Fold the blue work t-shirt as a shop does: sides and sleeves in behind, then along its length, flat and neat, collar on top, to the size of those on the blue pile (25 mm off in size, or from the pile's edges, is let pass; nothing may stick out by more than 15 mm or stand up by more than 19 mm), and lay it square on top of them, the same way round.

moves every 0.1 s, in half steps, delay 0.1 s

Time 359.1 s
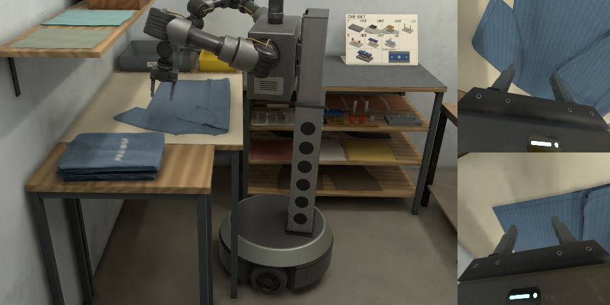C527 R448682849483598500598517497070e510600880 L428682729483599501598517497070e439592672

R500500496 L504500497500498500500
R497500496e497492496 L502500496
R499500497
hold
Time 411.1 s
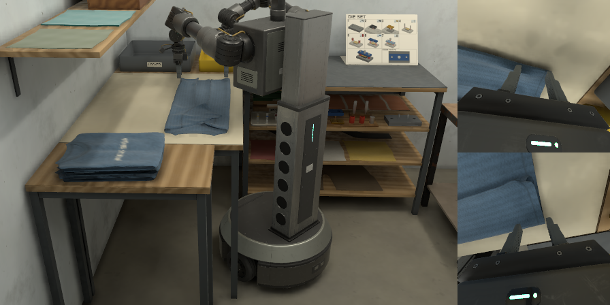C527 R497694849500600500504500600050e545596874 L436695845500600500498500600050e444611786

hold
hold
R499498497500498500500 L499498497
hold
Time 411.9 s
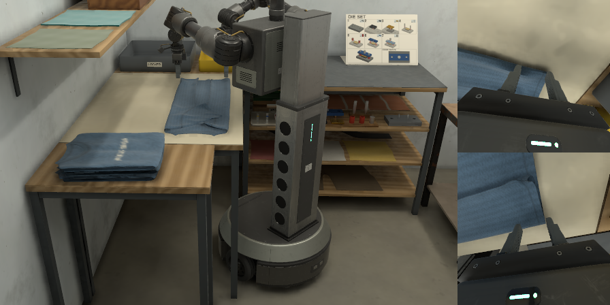C527 R497694849500600500503500600050e545596875 L435695846500600500498500600050e443611786

R497502501 L512500508
R496506503498500499500 L517502510498502499500e522496515
R496508503497500501500 L519502511e525494517
R496508503497500501500 L520504514497502501500
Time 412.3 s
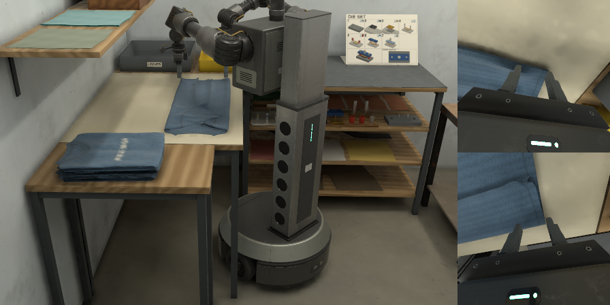C527 R497695849501600499503501600050e545597875 L438695847500600499498501600050e447610788

R496510503497500501500 L520508514497504501500
R497512501 L517512510
R497516501497500501500 L515516510498502499500
R497518501 L512518508496502498500
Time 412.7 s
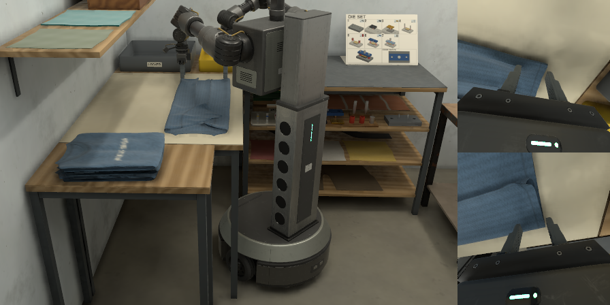C527 R496697849500600498503502600050e545600875 L441697850500600498500502600050e452613792

R497518501497502501500 L510520507496504500500
R499518502 L508520506
R500518500498500499500 L505520503
R501516498498500499500 L502518501500502500500
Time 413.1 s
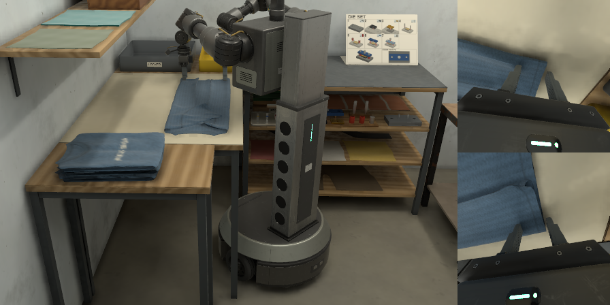C527 R496701850499600496503504600050e545603876 L443701851500600495502505600050e456616794

R499512497 L500514500498502499500
R500508500 L500510500
R500504500
hold
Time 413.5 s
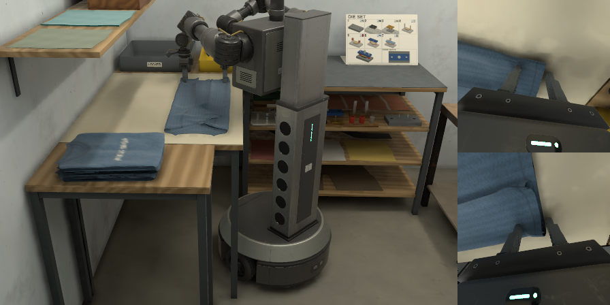C527 R496703850500600495503505600050e544604876 L443703851500600495503505600050e458618795

hold
hold
hold
hold
hold
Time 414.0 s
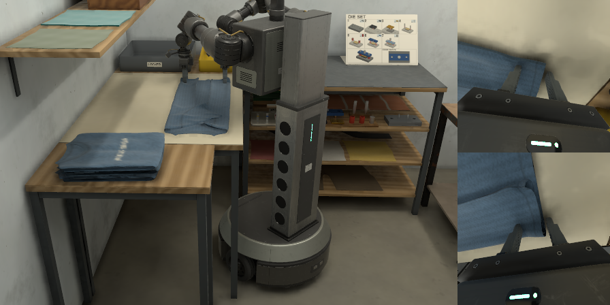C527 R496703849500600495503505600050e544604876 L443703851500600495503505600050e458618795

R500502500 L500502500
R500504500 L500506500
hold
R500504500 L500506500
hold
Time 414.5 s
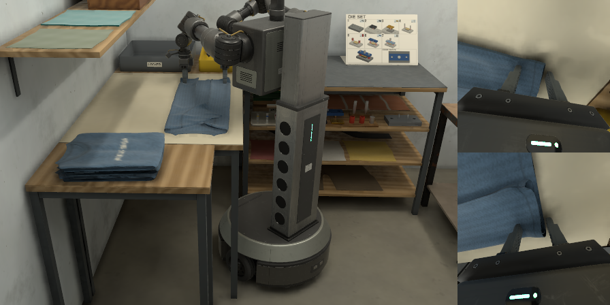C527 R496704849500600495503505600050e544605876 L443704851500600495503505600050e458619795

R500504500
R500506500 L500506500
hold
hold
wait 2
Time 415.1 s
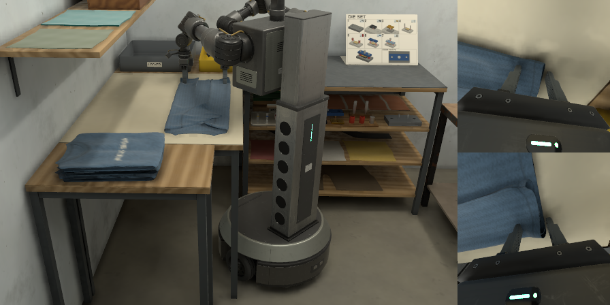C527 R496704849500600495503505600050e544605877 L443704851500600494503506600050e458619796

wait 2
R500506500498500499495 L501506498500500500495
R499506497496498498500
R500506496496498500490 L500506496497500501490
R500506496 L500506496
R500506496498500499496 L500508496498500499496
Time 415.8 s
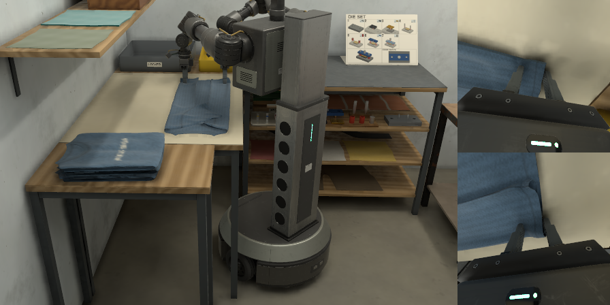C527 R496704849500600492503508600040e545605877 L443704850499600493503507600039e458619796

R501504494498500499500 L500506496498500499500
R501506494498500499494 L498506495496500498495
R501506494 L501506494
R500506496498500499495 L500506496498502499495
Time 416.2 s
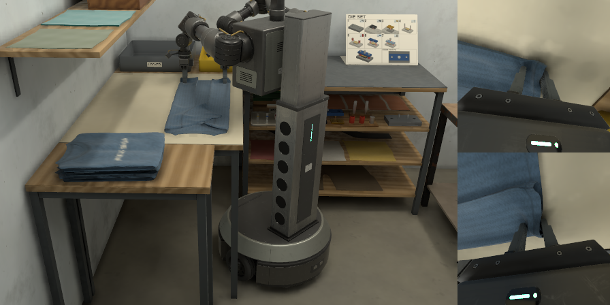C527 R496704847500600491502509600030e545606877 L443704849500600491503509600030e459619796

R501504494496500498500 L499506493497502501500
R500506496496500500495 L498506495496500500495
R500506496496500500500 L501506494496500500500
R501504494496500500490 L501506494496500500490
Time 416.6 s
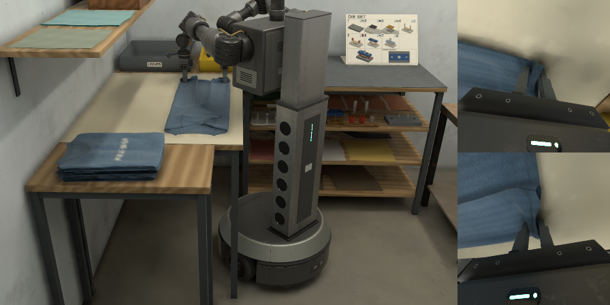C527 R495704846500599488502512599020e545606878 L443704848499599489503511599021e460620797

R501504489496500500490 L499504488496500500490
R501506489498500499494 L498506490496500498494
R501504494498500499495 L499506493498500499494
hold
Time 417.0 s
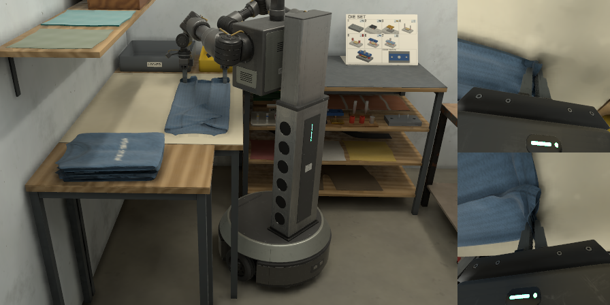C527 R495704844500599486502514599005e545607878 L443704846500599487503513599007e460619796

hold
R500506500
R500506500500500500490
hold
hold
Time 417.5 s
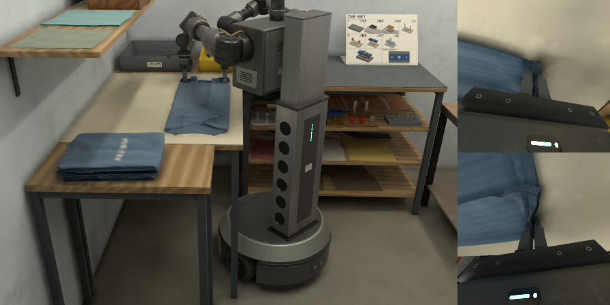C527 R495704844500599486502514599005e545607878 L443704846499599487503513599007e460619796

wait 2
R501500498501502498500 L499500497
R499494497 L499494497
R500488496503502499500 L499488497503500499500e479476488
R500482496 L500482496e474468485
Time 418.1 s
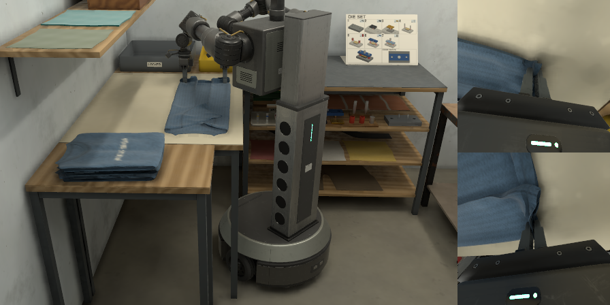C527 R495703844500599486503514599005e545606877 L443703846500599487503513599006e458617795

R501478494 L501476494
R499476493503500499500 L499474493503500499500
R500474491504500500500 L501474494504500500500
R500472491 L499472493504500500500
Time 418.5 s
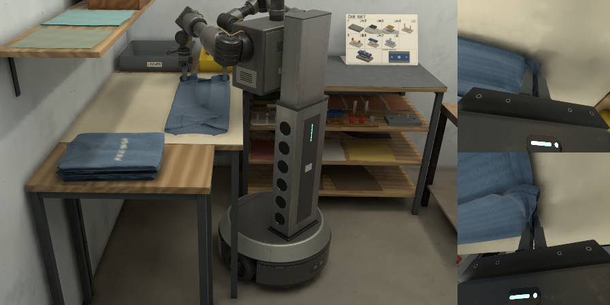C527 R495699843500599488504512599005e545602876 L443698844500599489503511599006e453611792

R500470487 L501470489504500500500
R500470487503500499500 L500468487504500500500
R501470485 L501470485504500500500
R500472482 L500470482504500500500
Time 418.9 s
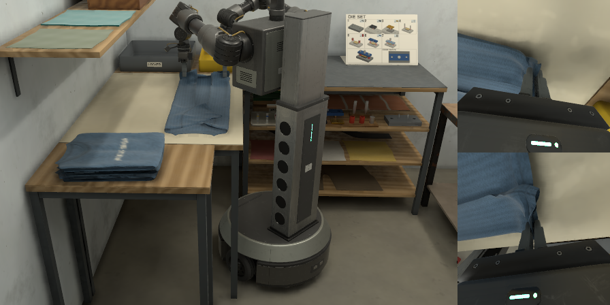C527 R495693841500600490504510599005e544598875 L443693842500600492503508600006e447605787

R500472482 L500470482505500498500e471464468
R500474482502500501500 L500474482505500498500e475460468
R502474483 L500476482504500500500
R502478483 L502478483504500500500
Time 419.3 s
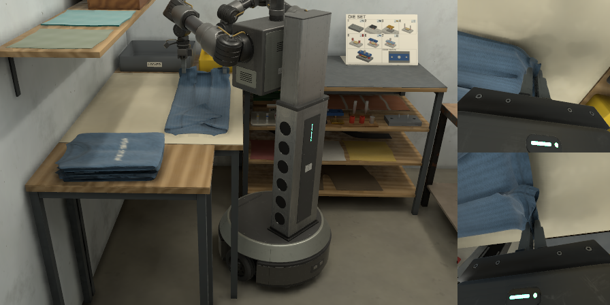C527 R495687837500600491503509600005e544594873 L443687839500600495503505600006e442598782

R500482487501500498500 L501480485504500500500
R499486488 L501484489
R499490493 L499492493
hold
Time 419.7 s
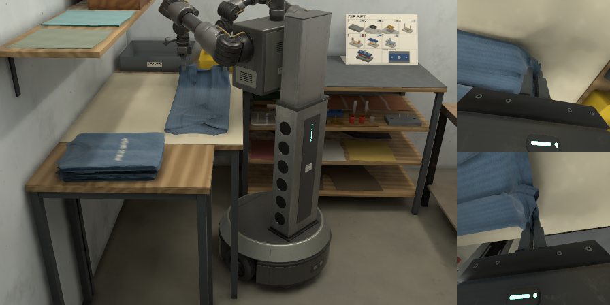C527 R495683834500600491504509600005e543592871 L443683836500600498503502600006e439596778

hold
hold
L500500500
hold
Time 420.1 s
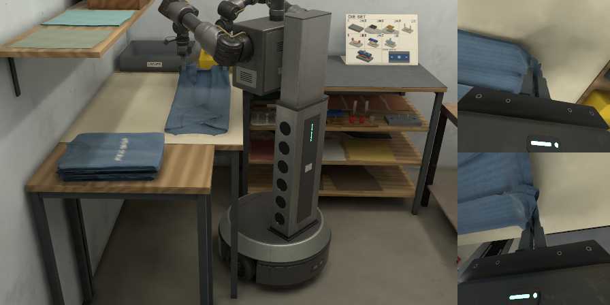C527 R495683834500600491503509600005e544592871 L443683836500600498503502600006e439596778

hold
R501500503 L501500503 B500500501
R502500505500502500500 L501500507500502500500 B498500504
R502500510 L501500512 B497500508
R501500512502502501500 L501500516502502501500 B495500512
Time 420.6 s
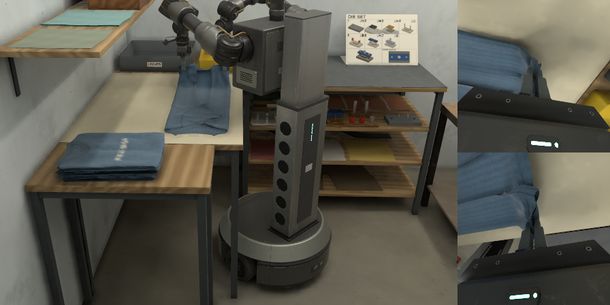C527 R495683834500600491503509600005e543592871 L443683836500600498503502600006e440596777

R499500515502504501500 L501498521502504501500 B493500516
R502500519 L502500528500504500500 B492500519
R505498522500506500500 L506498534500506500500 B491500520
R509498528500506500500 L508500539500506500500 B491500521
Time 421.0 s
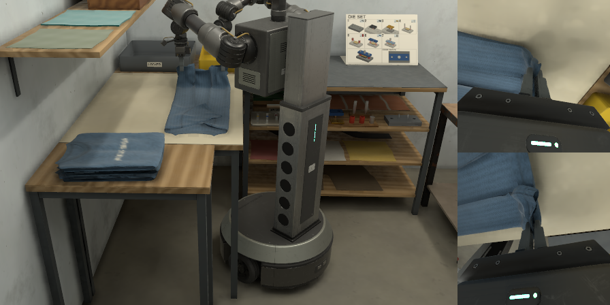C527 R493683832500600492501508600005e541592870 L441683833500600498501502600006e446597774

R511500532500508500500 L510500545502508501500 B491500522
R512500530500508500500 L511500545502508501500 B491500522
R512500530500508500500 L512500544500508500500 B491500520
R516500527500508500500 L516500541500508500500 B493500517
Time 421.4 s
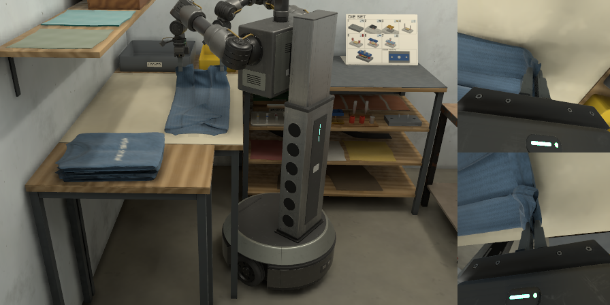C527 R492683831501600491500509600005e540592869 L440683831500600498500502600006e456600773

R517500528500508500500e524494514 L518500542500508500500 B494500514
R517500524500506500500 L516500536500506500500 B496500510
R516500519500506500500 L515500529502504501500 B497500506
R514500511 L514500522502504501500
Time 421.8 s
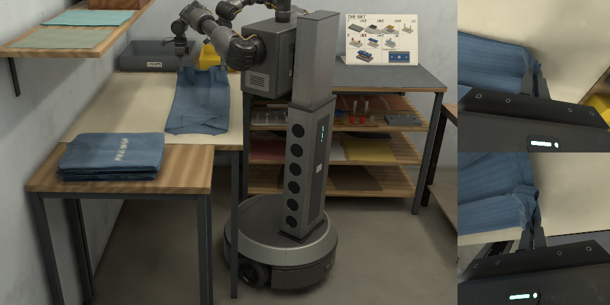C527 R493683833500600491501509600005e542592870 L441683833500600498501502600006e465604775

R512500508500504500500 L514500518500504500500
R510500507 L510500511
L505500507500502500500
R504500502 L503500504
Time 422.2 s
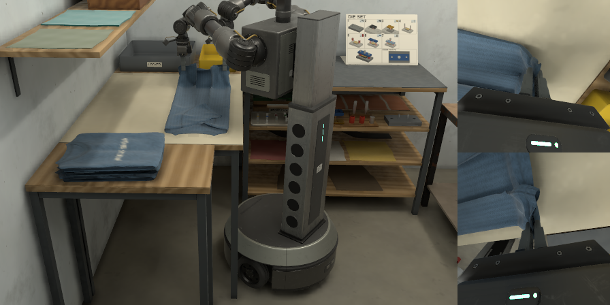C527 R495683834500600491503509600005e544592872 L443683836500600498503502600006e469606777

hold
hold
R500490491 L500492491502500501500
R500480482 L500482482504500500500
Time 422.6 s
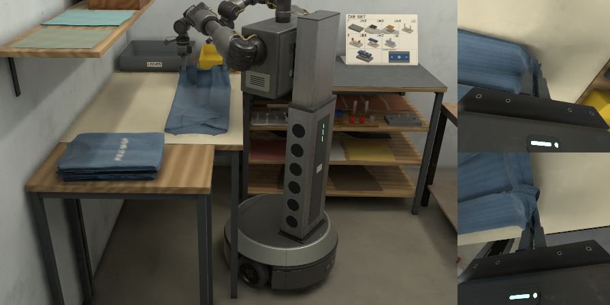C527 R496683834500600491503509600005e544592872 L444683836500600498503502600006e468605777

R500472473499500502500 L498470472506500501500
R499468469 L499466466507500499500
R499462464498500499500 L499462464507500499500
R500460462496500498500 L500458462509500500500
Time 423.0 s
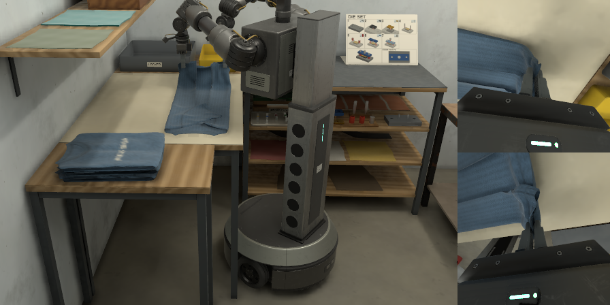C527 R496677828499600490503510599005e544588869 L443677830500600503503497600006e457596767

R500458458 L500456458509500500500
R500456453497500501500 L500456453509500500500
R500454449497500501500 L500456449510500498500
R501458452496500500500 L501458452510500498500
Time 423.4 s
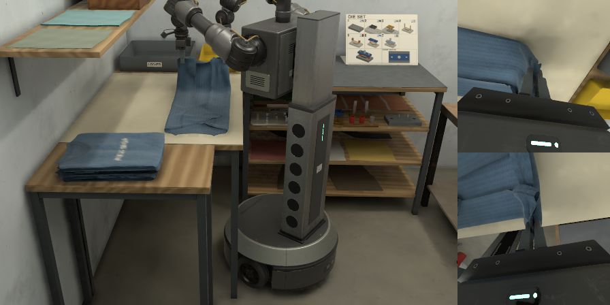C527 R495668819499599488503512599005e542582865 L443668821500600510503490599006e446589753

R499474469 L500472467507500499500
hold
hold
hold
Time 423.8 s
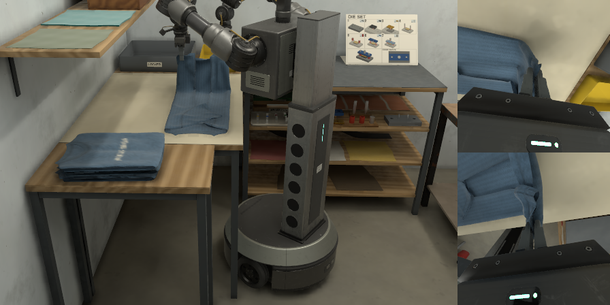C527 R495665815499599487503513599005e542581864 L443665817500599513503487599006e442586746

hold
R501498498
R499498497
hold
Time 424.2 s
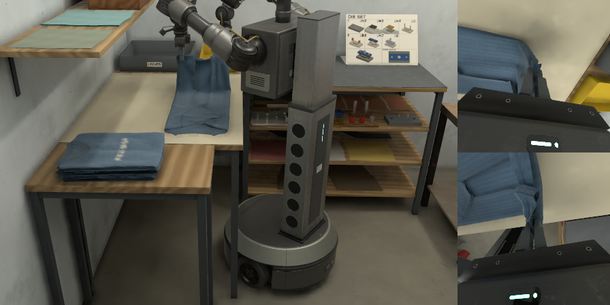C527 R495665815499599487503513599005e542581864 L443665817500599513503487599006e442586747

R500500500
hold
hold
hold
Le512480499
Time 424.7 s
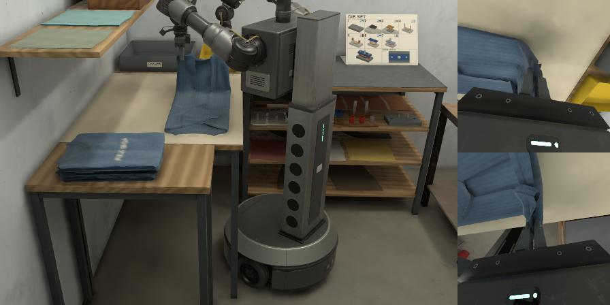C527 R495665815499599487503513599005e542581864 L443665817500599513503487599006e442586747

Le521462499
Le527456500
Le529456500
Le532460502
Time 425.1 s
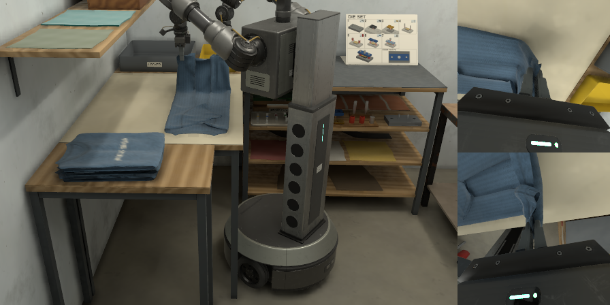C527 R495665815499599487503513599005e542581864 L444665817500599513503487599006e447578747

Le530464501
hold
hold
hold
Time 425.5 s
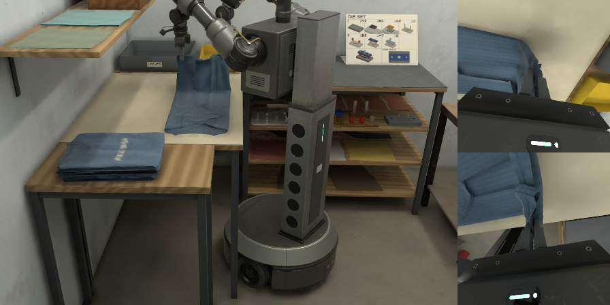C527 R495665815499599487503513599005e542581864 L444665817500599513503487599006e451574747

hold
hold
hold
R501492489 L501494489503500499500
R501486479 L500486478504500500500e477496469
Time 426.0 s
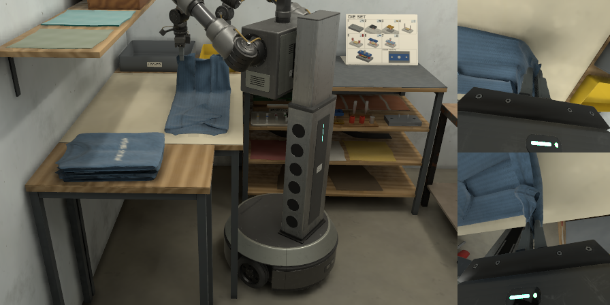C527 R495665815499599487503513599005e542580864 L444665817500599513503487599006e450574746

R500478467498500499500 L499478466507500499500e471492455
R499474460 L499474460507500499500e472486447
R499472455498500499500 L499472455509500500500
R501472452 L500472453509500500500
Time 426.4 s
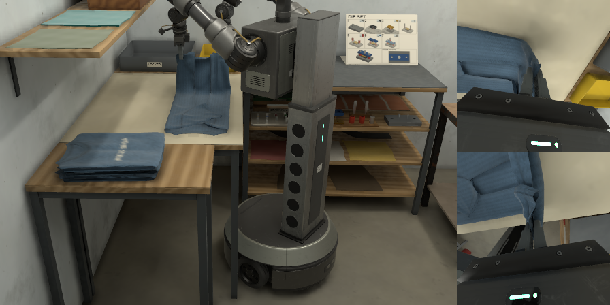C527 R495660808500599486503514599005e539577860 L443660810501598517503483598006e444571735

R500472449498500499500 L498472448509500500500
R499472446496500500500e490478471 L499472446509500500500
R501476447e490480471 L499474446512500499500
R501478447 L501478447510500498500
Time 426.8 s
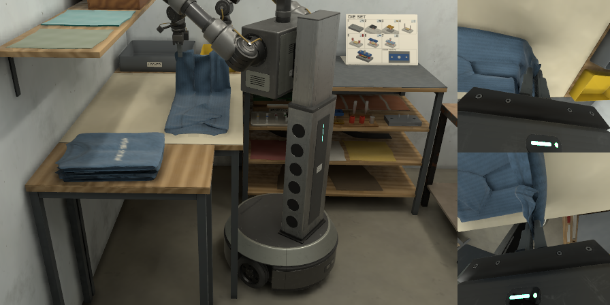C527 R495655798500599484503516599005e537573854 L443655800501597524503476597006e440568720

R502482450498500499500 L502482450509500500500
R500484453 L500484453509500500500
R500488458497500501500 L500488458507500499500
R499488460497500501500 L501490461507500499500
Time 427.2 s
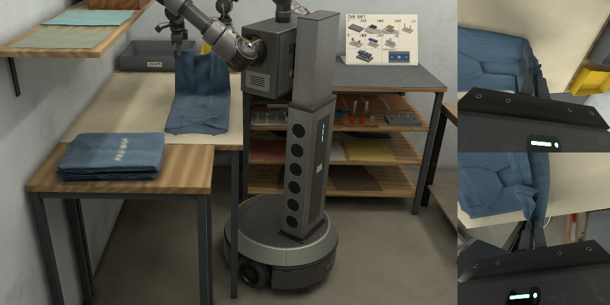C527 R495651788500599484503516599005e534571848 L443651790501595531503469595006e437567706

R500490467 L502492468
R501494474 L501492476504500500500
R501496485 L500496487e502496481
hold
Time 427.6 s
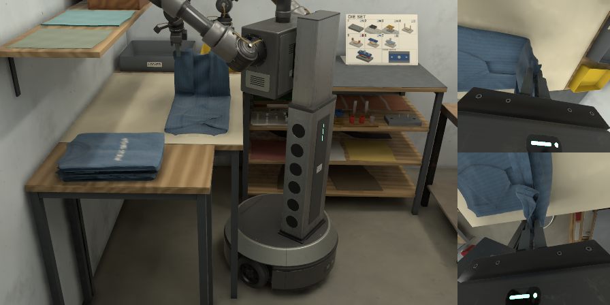C527 R495650782500599483503517598005e532570845 L443650784501594534503466594006e436567699

hold
hold
hold
hold
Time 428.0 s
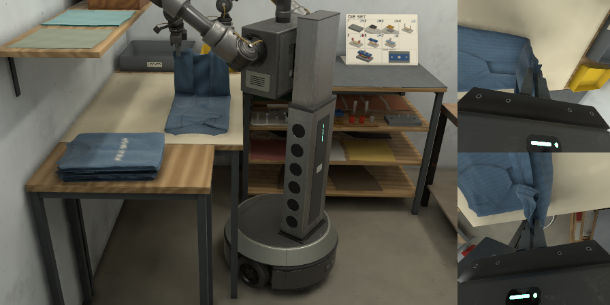C527 R495649782500598483503517598005e532570845 L443650784501594534503466594006e436567699

hold
L501500498
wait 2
L498498499
hold
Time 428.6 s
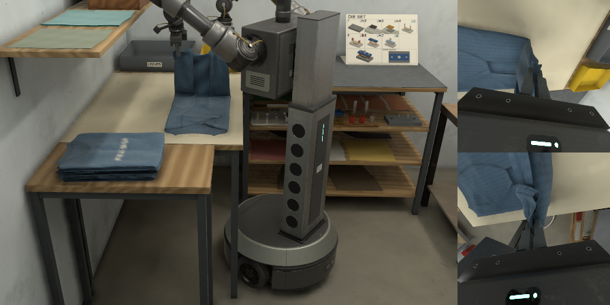C527 R495649782500598483503517598005e532570845 L443650783501594534503466594006e436567699

hold
hold
hold
L502500501
R501500503 L501500503 B500500502
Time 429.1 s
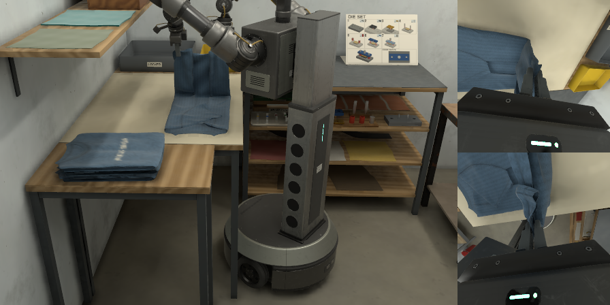C527 R495649782500598483503517598005e532570845 L443650783501594534503466594006e436567699

B499500503
R501500503 L500500504 B499500505
R501500503500502500500 L502500505500502500500 B499500506
R500500504 L500498509 B499500508
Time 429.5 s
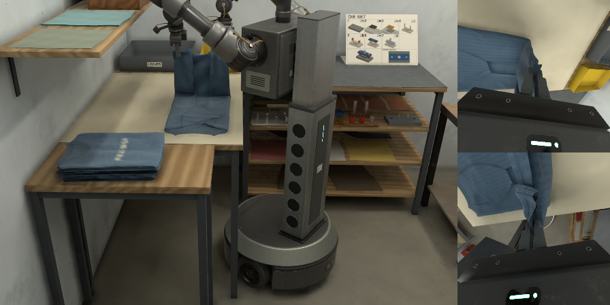C527 R495650781500598483502517598005e531570845 L443650783501594534502466594006e437567698

R500500509500502500500 L501500512500502500500 B498500510
R502498510500502500500 L502500514500502500500 B498500511
R504498511500504500500 L503498517500504500500 B498500512
R503500512500504500500 L503498521500506500500 B498500513
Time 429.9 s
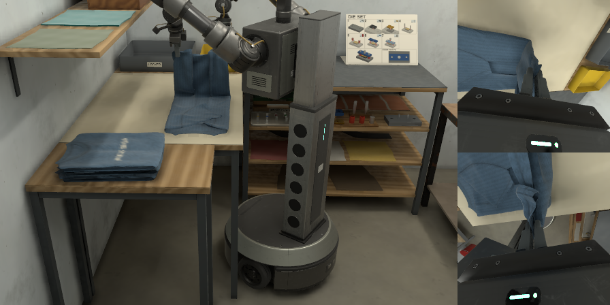C527 R494650781500599483501517599005e529570845 L442650781501594534501466594006e439567696

R501500516500506500500 L504500524 B497500515
R503500517500506500500 L503500526502504501500 B497500516
R505498518500506500500 L504500529502506501500 B497500517
R507500519500506500500 L505498531500506500500 B497500519
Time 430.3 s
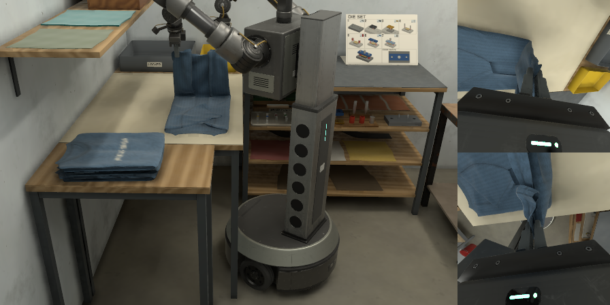C527 R494650780500599483501517599005e527571845 L442650780500594534500466594006e442567695

R506500520500506500500 L506500534500506500500 B496500520
R505500522500506500500 L505500536500508500500 B496500521
R507498523500508500500 L507500537500508500500 B496500521
R506500525500508500500 L507498541502508501500e508496539 B496500522
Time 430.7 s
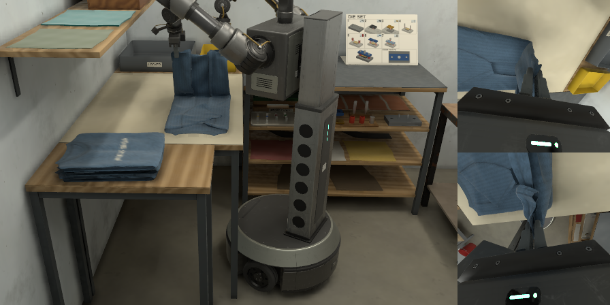C527 R493649779500598483499517598005e524571845 L441650779500594534499466594006e446568693

R507500528500508500500 L508500544502508501500 B496500523
R507500528500508500500 L506500543500510500500 B496500524
R507500528500510500500 L506500543500510500500 B495500524
R507500528500510500500 L507500546500510500500 B495500524
